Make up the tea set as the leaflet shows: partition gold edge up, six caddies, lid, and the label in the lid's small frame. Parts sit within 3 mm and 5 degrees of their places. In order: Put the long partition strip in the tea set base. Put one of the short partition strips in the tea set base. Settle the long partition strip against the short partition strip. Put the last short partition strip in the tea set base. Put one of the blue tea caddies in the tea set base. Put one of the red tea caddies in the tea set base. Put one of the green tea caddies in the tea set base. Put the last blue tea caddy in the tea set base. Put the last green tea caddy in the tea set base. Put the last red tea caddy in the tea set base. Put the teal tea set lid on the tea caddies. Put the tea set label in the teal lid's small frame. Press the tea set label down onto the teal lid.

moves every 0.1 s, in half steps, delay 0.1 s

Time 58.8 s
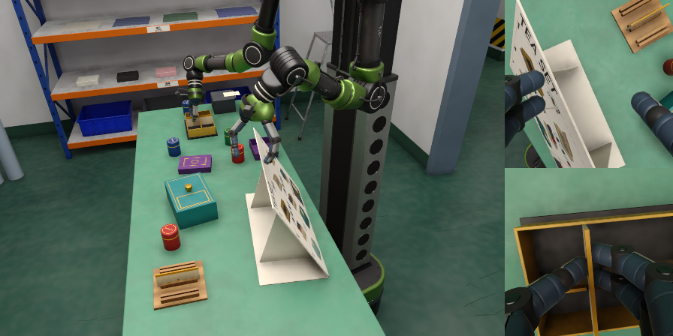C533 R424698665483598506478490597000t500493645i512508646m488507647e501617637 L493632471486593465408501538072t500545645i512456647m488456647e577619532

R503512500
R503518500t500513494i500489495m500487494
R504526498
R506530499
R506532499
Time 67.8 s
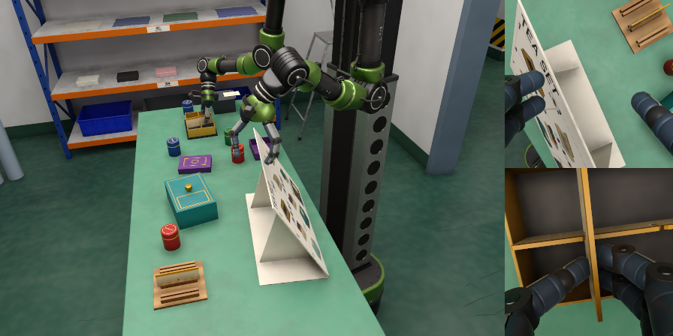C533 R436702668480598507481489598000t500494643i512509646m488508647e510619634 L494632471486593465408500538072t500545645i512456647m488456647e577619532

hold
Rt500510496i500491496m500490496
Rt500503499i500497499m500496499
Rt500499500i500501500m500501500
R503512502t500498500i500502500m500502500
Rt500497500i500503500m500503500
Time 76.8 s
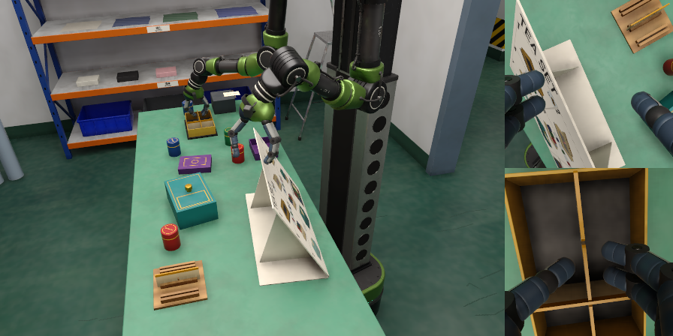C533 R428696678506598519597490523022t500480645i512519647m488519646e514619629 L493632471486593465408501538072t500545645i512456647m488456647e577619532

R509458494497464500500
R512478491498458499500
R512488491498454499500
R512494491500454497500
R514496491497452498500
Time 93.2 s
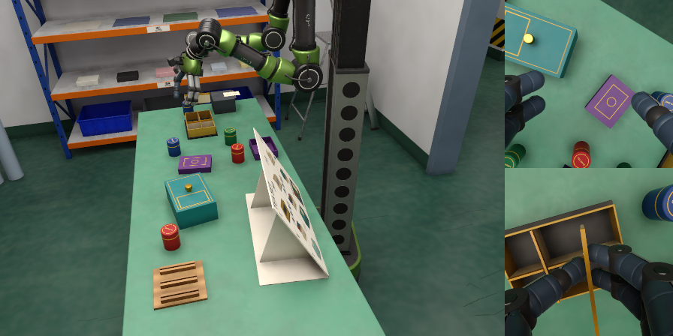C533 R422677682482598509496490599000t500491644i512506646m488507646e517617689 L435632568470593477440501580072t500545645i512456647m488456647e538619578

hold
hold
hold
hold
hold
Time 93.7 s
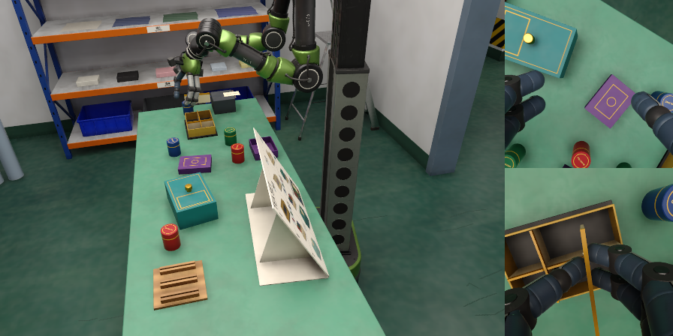C533 R422677682482598509496490599000t500491644i512506646m488507646e517617689 L435632568470593477440501580072t500545645i512456647m488456647e538619578

R501526498497502500500
R498552496
R496568492494504501500
R496566492
R499546494494502501500
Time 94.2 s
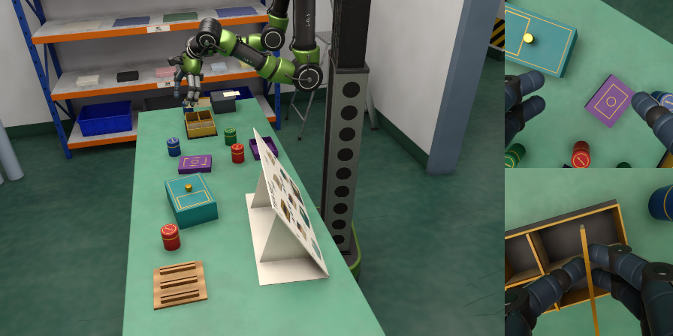C533 R421684681482598508497492600000t500491644i512506646m488507646e516617689 L435632568470593477440501580072t500545645i512456647m488456647e538619578

hold
hold
hold
hold
hold
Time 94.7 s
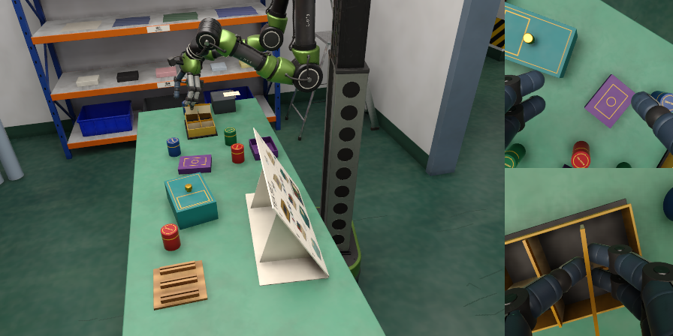C533 R421690681482598506498494600000t500491644i512506646m488507646e515617689 L435632568470593477440501580072t500545645i512456647m488456647e538619578

R501506498502500501500
R500514497
R500518497
R501516498
R501514498
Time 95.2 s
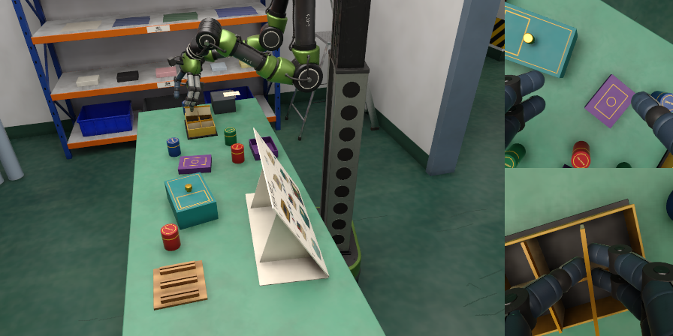C533 R421692680482598506498493600000t500491644i512506646m488507646e515617689 L435632568470593477440501580072t500545645i512456647m488456647e538619578

R503512500
R502512501
R502512501500498500500
R501512498500488500500
R502510497500478500500
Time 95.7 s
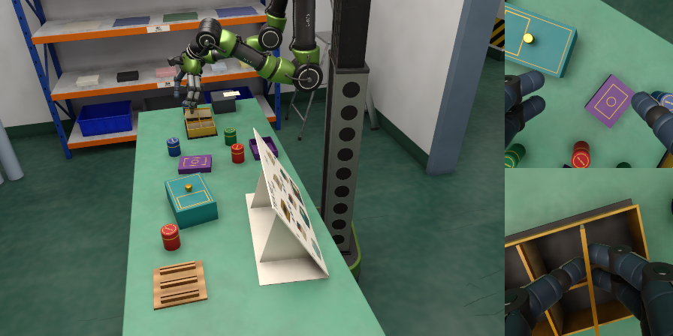C533 R420695680482598506498493600000t500491644i512506646m488507646e514617689 L435632568470593477440501580072t500545645i512456647m488456647e538619578

R503508500500474500500
R500508503500478500500
R501508506500486500500
R499508504
R502508501
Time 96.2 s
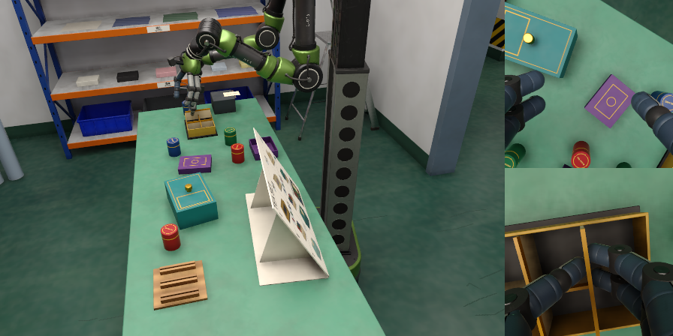C533 R420697680481598504483493598000t500491644i512506646m488507646e511616689 L435632568470593477440501580072t500545645i512456647m488456647e538619578

R502508501t500511495i500488494
R503510500
R502512501
R502518501
R502522501
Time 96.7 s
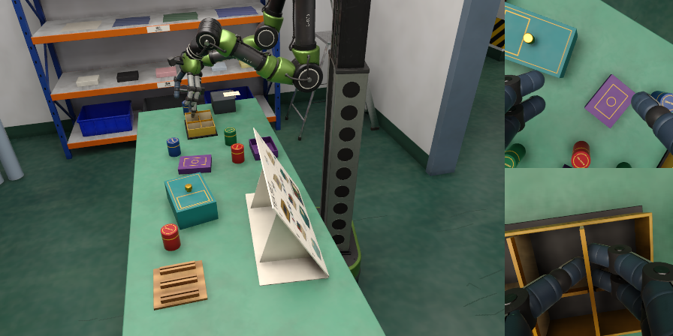C533 R420699681481598504483493598000t500491644i512506646m488507646e510615690 L435632568470593477440501580072t500545645i512456647m488456647e538619578

R503524500
R501522498
hold
R503508500
hold
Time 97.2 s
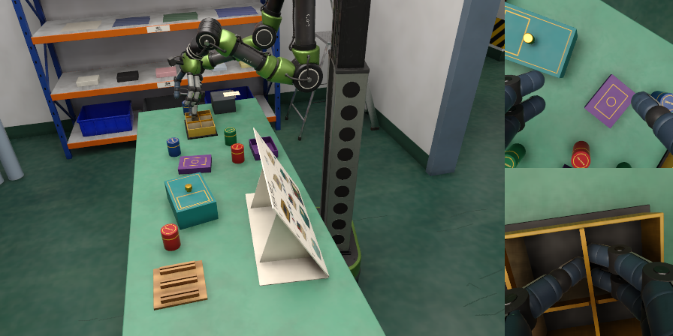C533 R420704681481598504483493598000t500491644i512506646m488507646e508615690 L435632568470593477440501580072t500545645i512456647m488456647e538619578

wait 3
Rt500509496i500491496m500493497
Rt500503499i500497499m500498499
Rt500499500i500501500m500501500
Rt500498500i500502500m500502500
Rt500497500i500503500m500503500
Rt500496500i500504500m500504500
Rt500491500i500510500m500509500
Rt500493500i500510500m500509500
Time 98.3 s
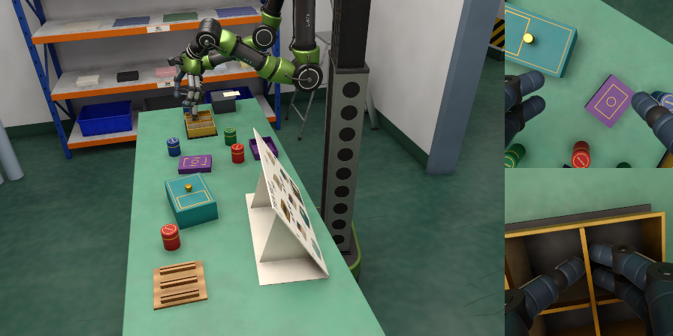C533 R420704681481598504483493598005t500487645i512509646m488510646e508615690 L435632568470593477440501580072t500545645i512456647m488456647e538619578

Rt500495501
Rm500503501
R500494500 L501502496
R500472500 L500516470500494500500
R499446504500502500500 L497532440500490500500
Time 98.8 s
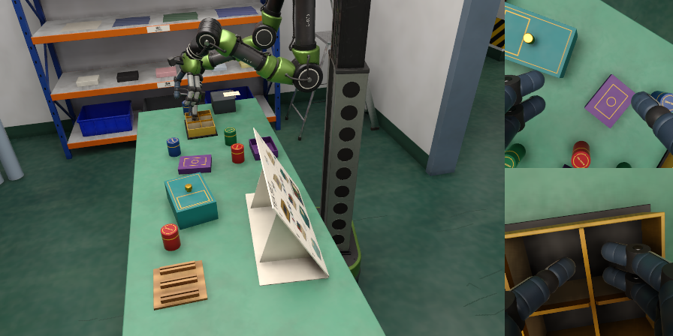C533 R420704681481598504483493598022t500480645i512519646m488519646e508615690 L435632568470593477440501580072t500545645i512456647m488456647e538619578

R495434524500512503500 L496550412500484500500
R487434548498524506500 L495558396500482500500
R480446570497534508500 L495564386500480500500
R475456584497540508500 L493566385500480500500
R473464590498542509500 L493566385500478500500
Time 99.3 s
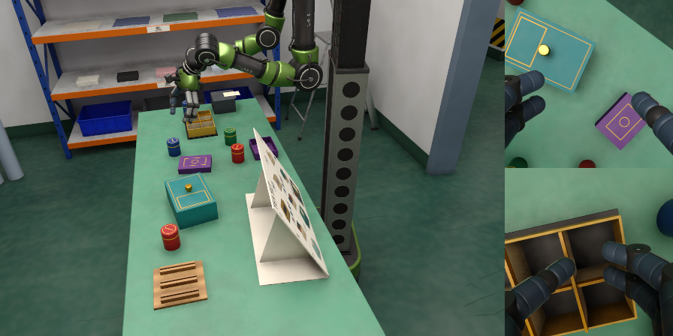C533 R418693687479598505493494600022t500480646i512519646m488519647e512616691 L433642551473593475432500573072t500545645i512456647m488456647e537619579

R473468590498544509500 L493566385500478500500
R473468590500544510500 L494564384500478500500
R474470588500542510500 L494566384498480499500
R478472581500538510500 L493564382498480499500
R481476566500532507500 L493566382498480499500
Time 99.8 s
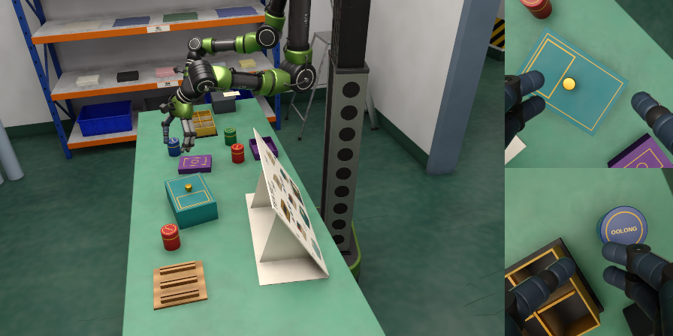C533 R413687703476597510521495598022t500480646i512519646m488519647e513616694 L431654530477593472423500564072t500545645i512456647m488456647e530620576

R488484543501522506500 L494566384500478500500
L493566385500478500500
L493564385501478498500
R503498502 L491564384502480497500
L493562385504480495500
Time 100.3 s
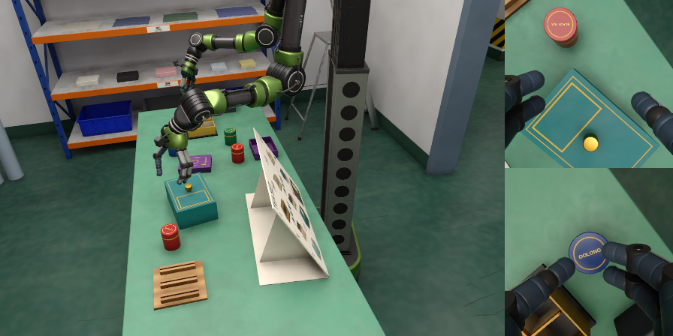C533 R410683714474596514538497592022t500480646i512519646m488519647e512616696 L429668506482594469414500551072t500545645i512456647m488456647e520618567

L493560392505480494500
L493550408505482494500
L496538428505486494500
L498522456
L501510478501496498500
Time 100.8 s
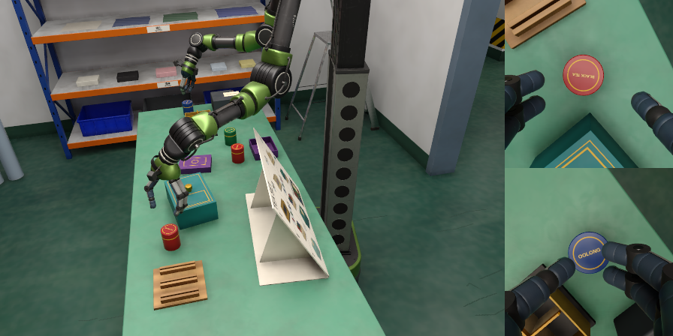C533 R410683714474595515538496592022t500480646i512519646m488519647e513616696 L427682482491595471408503538072t500545645i512456647m488456647e508613552

hold
hold
hold
hold
hold
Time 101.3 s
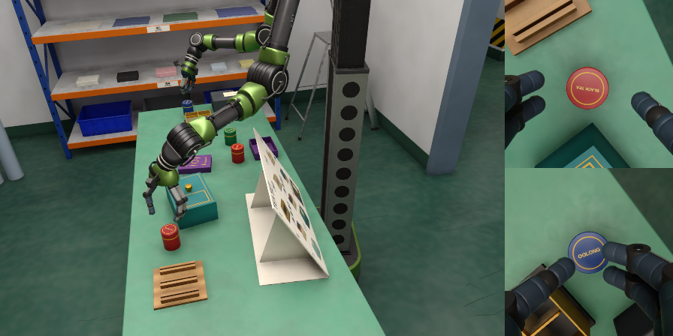C533 R410683714474595515538496592022t500480646i512519646m488519647e513616696 L427683479492596472407503537072t500545645i512456647m488456647e507612550

hold
L499498502
hold
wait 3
R502504501t500492500i500508500m500509500
R502510501t500483500i500517500m500517500
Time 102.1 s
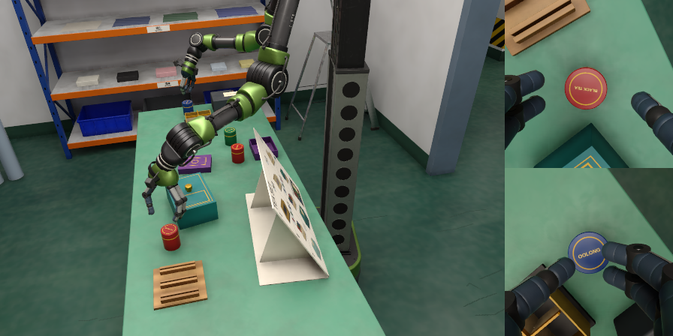C533 R410683714474595515538496592023t500480646i512519646m488519647e513616696 L427683479492596472407503537072t500545645i512456647m488456647e506612550

R502514501t500477500i500523501m500523500
R502516501i500518500
R502516501
R502516501
R502518501
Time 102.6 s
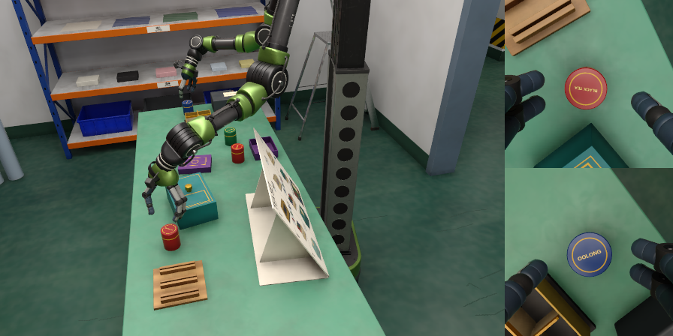C533 R410686714474595515538496592069t500456646i512543647m488542647e512616696 L427683479492596472407503537072t500545645i512456647m488456647e506612550

R502518501498500499500
R502516501
R502516501
R500516503
R500516503
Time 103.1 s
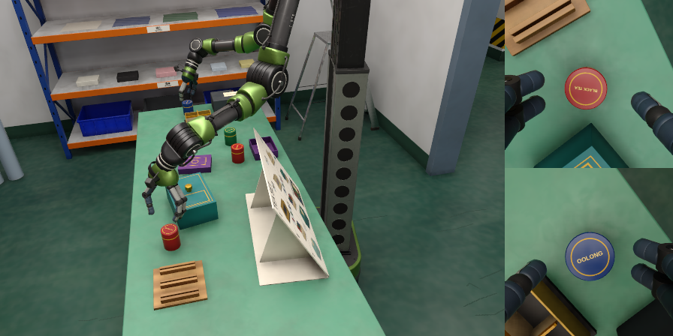C533 R410690714474596514538497592071t500455646i512544646m488543647e511615696 L427683479492596472407503537072t500545645i512456647m488456647e506612550

R502520501
R502528501
R503540500
R502546501
R502536501
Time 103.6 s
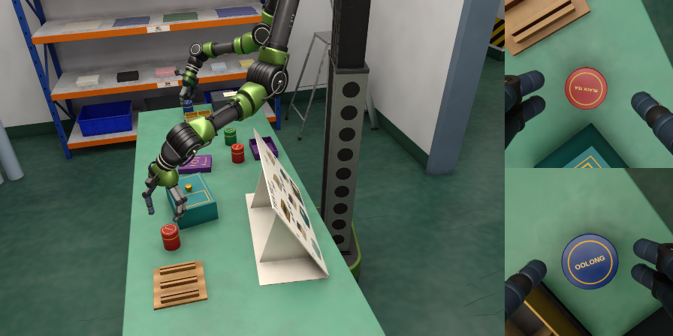C533 R410696714475596514538497592071t500455646i512544646m488543647e509615697 L427683479492596472407503537072t500545645i512456647m488456647e506612550

hold
hold
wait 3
Rt500504500i500496500m500496500
Rt500512500i500488500m500488500
Rt500512500i500488500
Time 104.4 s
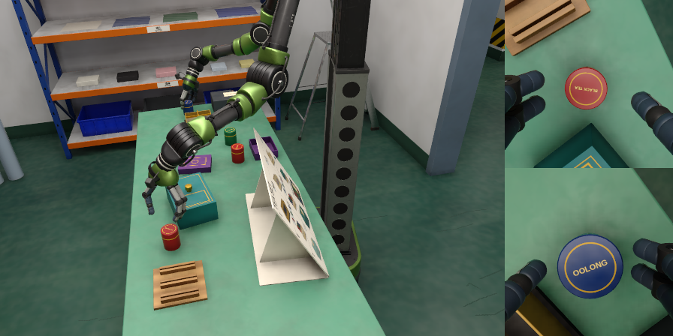C533 R410699714474596514538497592071t500455646i512544646m488543647e507614698 L427683479492596472407503537072t500545645i512456647m488456647e506612550

Rt500512500i500488500m500488500
Rt500503500i500498500m500497500
Rt500508498i500495499m500494498
Rt500514496i500491498m500489497
Rt500516495i500488497m500487497
